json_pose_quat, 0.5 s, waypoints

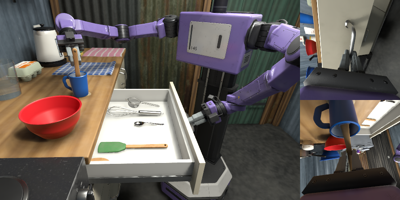R 638 -281 296, 29 79 -55, -94 34 0, 16. L 335 83 36, 62 -62 -47, -33 34 -88, 11. Camera 951 390 495, -66 -59 -47, -68 74 2
{"right": {"position": [0.638, -0.281, 0.296], "rotation": [0.390, -0.504, 0.720, 0.273], "gripper": 0.016}, "left": {"position": [0.335, 0.083, 0.036], "rotation": [0.198, -0.326, 0.794, -0.474], "gripper": 0.011}}

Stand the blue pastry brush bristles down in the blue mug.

{"right": {"position": [0.638, -0.281, 0.295], "rotation": [0.389, -0.504, 0.721, 0.273], "gripper": 0.056}, "left": {"position": [0.334, 0.083, 0.036], "rotation": [0.198, -0.328, 0.793, -0.473], "gripper": 0.000}}
